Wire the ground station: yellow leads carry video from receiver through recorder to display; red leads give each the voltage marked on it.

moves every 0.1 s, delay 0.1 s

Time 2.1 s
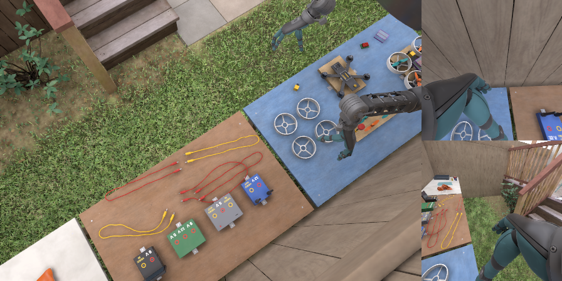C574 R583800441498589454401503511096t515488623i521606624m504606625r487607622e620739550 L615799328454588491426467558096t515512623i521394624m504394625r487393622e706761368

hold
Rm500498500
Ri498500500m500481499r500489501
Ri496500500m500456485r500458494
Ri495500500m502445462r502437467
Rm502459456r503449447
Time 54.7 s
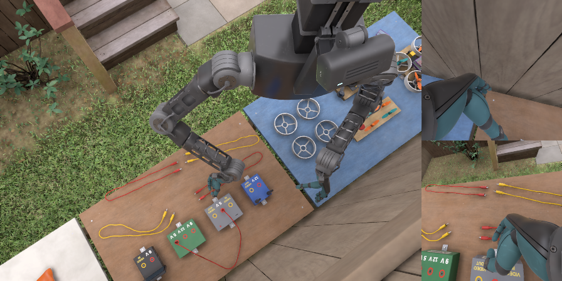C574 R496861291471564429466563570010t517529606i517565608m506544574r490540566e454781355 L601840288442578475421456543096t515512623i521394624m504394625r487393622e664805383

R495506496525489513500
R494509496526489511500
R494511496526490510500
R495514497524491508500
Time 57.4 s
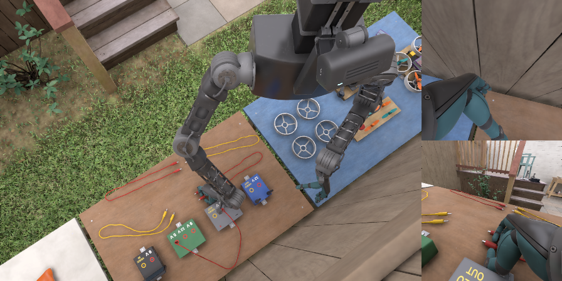C574 R486883288463589473439499579008t517530606i518562606m507544574r490540566e475787333 L601839288442578475421456543096t515512623i521394624m504394625r487393622e664804383

R499508503
hold
hold
Rt500499501
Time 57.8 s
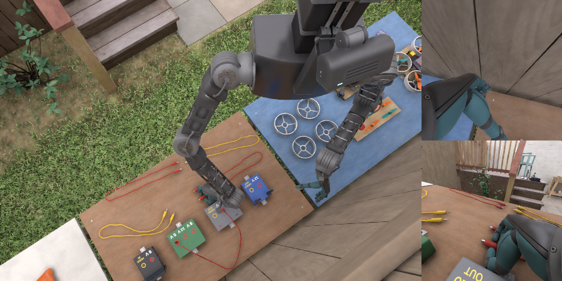C574 R486884288464589472438500579009t518530605i518564608m507544574r490540566e475787334 L601840288442578475421456543096t515512623i521394624m504394625r487393622e664805383

hold
Rt500498502
Rt499498502
Rt499503502i500496501
Rt500504501
Ri501495500
Ri501494500
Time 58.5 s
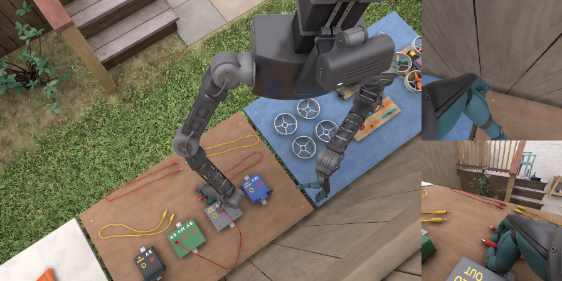C574 R486884288464589472438500579005t518533606i518561608m507544574r490540566e475787334 L601840288442578475421456543096t515512623i521394624m504394625r487393622e664805383

Rt499502500
Rt499502500i500497500
Rt499499499i500499499m500500499
Rt500501499i501497498m500500497r500500497
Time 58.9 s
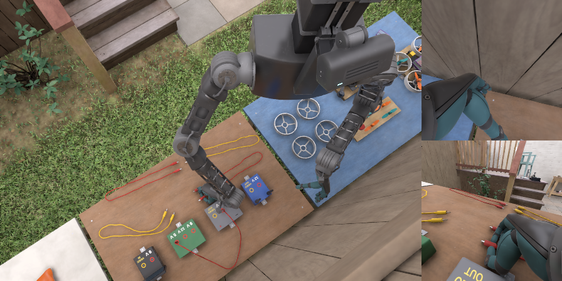C574 R486884288464589472438500579002t518534606i518558608m507544574r490540566e475787334 L601840288442578475421456543096t515512623i521394624m504394625r487393622e664805383

Rt500502499
Rt500503499i500497499m500500497r500500497
Rm500500497r500500497
hold
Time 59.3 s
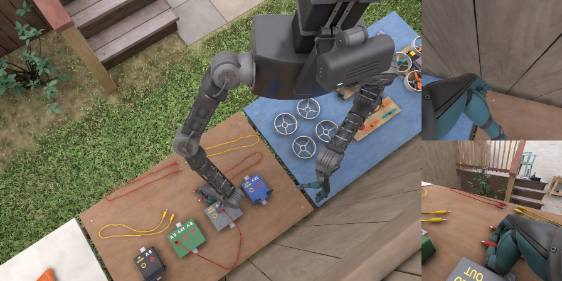C574 R486884288464589472438500579002t519534605i519557607m507544571r490540562e475787334 L601840288442578475421456543096t515512623i521394624m504394625r487393622e664805383

Ri500497499m500500497r500500497
R501501501t500505498i501494498m500500497r500501498
R501498501t501514493i503486492
R501494501t502523486i505478485m500500498r500501499
R500488500t503525483i505477482m500501498r500501498
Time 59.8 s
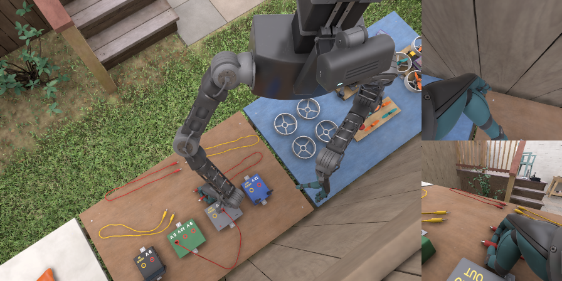C574 R486884288464589472438500579000t518535605i519556607m507544567r490541559e475787334 L601840288442578475421456543096t515512623i521394624m504394625r487393622e664805383

R498483498499500500500t503522486i505479485m500500497r500501497
R496480497495502500500t502518489i504482488m500500497
R494479496490504499500t502514492i503486491m500500497r500501498
R491479494485505498500t502513493i503487492m500501498
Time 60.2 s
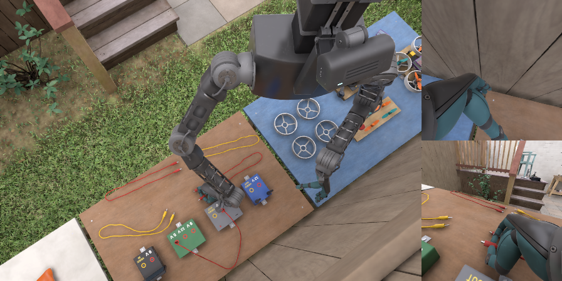C574 R485878288464588470439502579000t518536606i519556608m507544564r490542556e470785335 L601839288442578475422456543096t515512623i521394624m504394625r487393622e665805383

R488480491481507497500
R487481489477509496500
R486482488475510494500
R485484487474511493500
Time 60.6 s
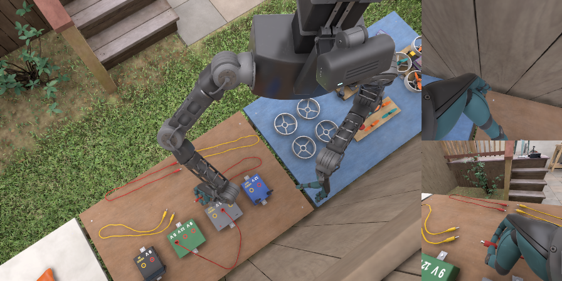C574 R481869284463579451448526581000t518535606i518556608m507545562r490543555e460780340 L601840288442578475422456543096t515512623i521394624m504394625r487393622e665805383

R485485487474512491500
R487487487475512490500
R487489487476512489500
R488491486476513487500
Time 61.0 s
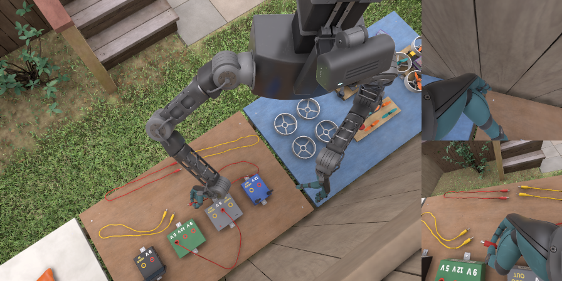C574 R474861277461561431467561572000t518535606i518556608m507545562r490543555e451774347 L601840288442578475422456543096t515512623i521394624m504394625r487393622e665805383

R488491487477513485500
R488492487478512484500
R489493487478512484500m500500501
R490494488479513482500
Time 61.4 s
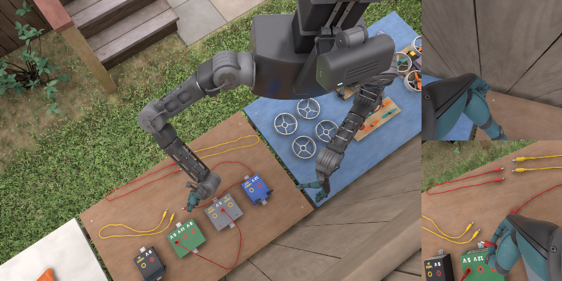C574 R469857271458543420494586550000t518535606i518556608m507545562r490543555e445769353 L601840288442578475422456543096t515512623i521394624m504394625r487393622e665805383

R491494489480513480500
R491495489482512479500t502516491i504484489
R492496489483511479500t502513493i503487491
R493496489483511478500
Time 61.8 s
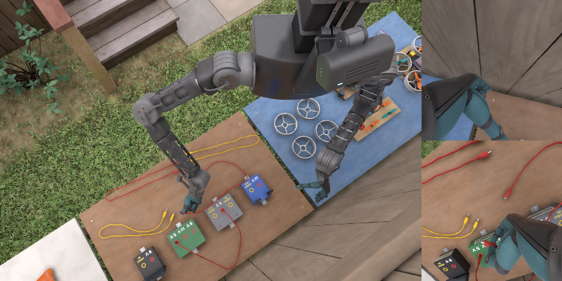C574 R465854266453532418527594521000t518535606i519556608m507545562r490543555e441765359 L601840288442578475422456543096t515512623i521394624m504394625r487393622e665805383

R493497489484511476500
R494498490486510475500
R495498490487509474500
R496499490487508473500
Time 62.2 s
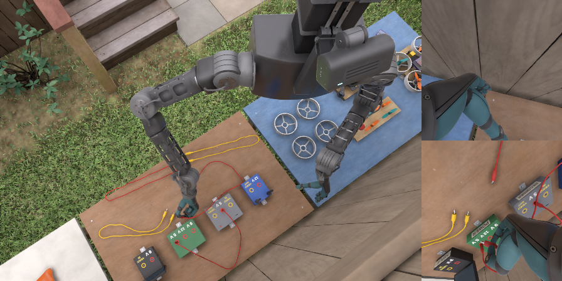C574 R462852262450529419558581493000t518535606i519556608m507545562r490543555e440764364 L601840288442578475422456543096t515512623i521394624m504394625r487393622e665805383

R497500490488507472500
R498501490490506472500t501515492i503485490
R499502489491506472500t502513493i503487491
R500504488492505471500
